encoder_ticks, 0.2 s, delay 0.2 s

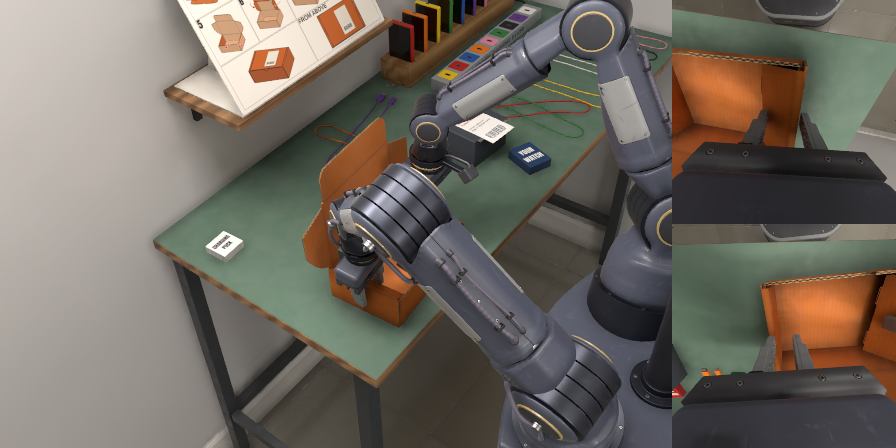R joints -30 35 -19 101 -14 47 22, 472 -120 86, 7 -1 -100, -1 100 -1, 24. L joints -8 39 8 103 -26 40 34, 468 76 47, 7 -17 -98, 0 99 -17, 45. Torso joints 512. Base. Camera -90 802 1054, 48 -56 -68, -80 -59 -8
1704,2448,1827,3197,1891,2583,2302,24,1954,2489,2142,3219,1758,2505,2434,45,512,0,0,2048

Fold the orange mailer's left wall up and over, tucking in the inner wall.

1713,2454,1830,3202,1895,2569,2296,24,1873,2535,2073,3207,1694,2514,2521,26,511,0,0,2048
